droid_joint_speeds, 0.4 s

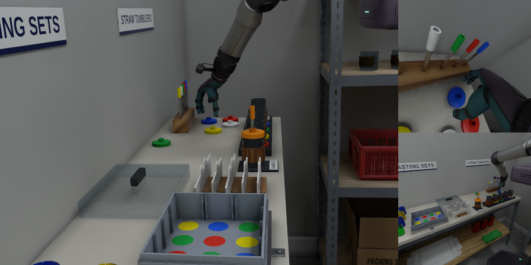R joints 3 104 -61 61 116 26 -42, 612 -359 42, 0 0 -100, 69 -72 0, 74, tips 15 2 124, 24 91 125, 7 92 125, -10 40 66, -21 39 59. Torso joints 899. Base. Camera 373 1251 385, 16 -95 -25, -99 -16 -5

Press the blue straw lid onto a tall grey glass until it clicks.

[0.04, 0.09, 0.04, -0.11, 0.05, -0.09, 0.00, 0.40, 0.000, 0.009, 0.000, 0.000, -0.015, 0.000, 0.000, -0.012, 0.000, 0.000, 0.000, 0.000, 0.000, 0.000, 0.000, 0.000, 0.000, 0.000, 0.000]
